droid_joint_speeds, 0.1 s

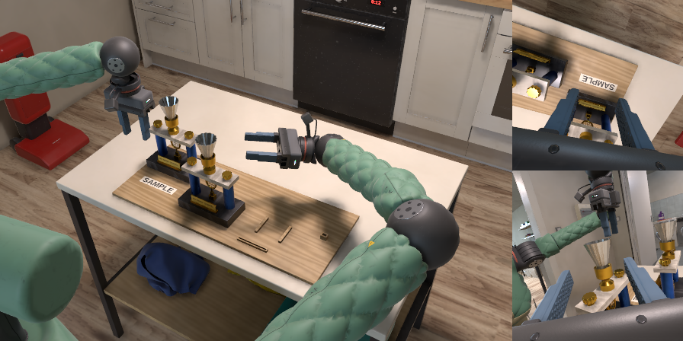R joints 110 20 -124 82 36 83 65, 756 104 209, -64 75 16, 76 65 0, 66. L joints 124 65 -100 119 112 -101 -115, 608 346 242, 0 0 -100, -18 98 0, 48. Torso joints 454. Camera -62 -562 1013, 60 48 -64, 60 -80 -3

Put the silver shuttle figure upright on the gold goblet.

done
